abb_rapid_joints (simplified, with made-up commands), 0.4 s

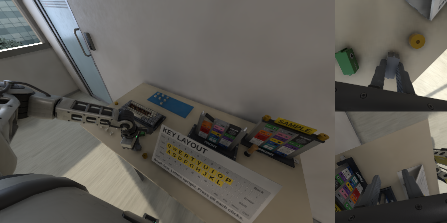R joints 109 94 -101 127 -86 97 -36, 300 -379 260, 0 0 -100, -94 35 0, 44. L joints 70 63 -109 115 -116 62 -21, 327 270 22, 0 0 -100, -99 -14 0, 21. Torso joints 480. Base. Head 19 45. Camera 117 27 555, 67 23 -71, 33 -94 0
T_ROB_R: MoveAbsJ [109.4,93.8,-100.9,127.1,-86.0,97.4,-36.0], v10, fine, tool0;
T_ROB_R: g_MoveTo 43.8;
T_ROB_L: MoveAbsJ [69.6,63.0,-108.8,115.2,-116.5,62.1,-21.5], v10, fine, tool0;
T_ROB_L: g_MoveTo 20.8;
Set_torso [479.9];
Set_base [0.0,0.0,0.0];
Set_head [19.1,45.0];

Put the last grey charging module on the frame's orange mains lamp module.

T_ROB_L: MoveAbsJ [77.7,67.5,-107.3,122.4,-110.3,69.0,-22.7], v150, fine, tool0;
T_ROB_L: g_MoveTo 0.0;
Set_base [0.2,-0.1,0.0];
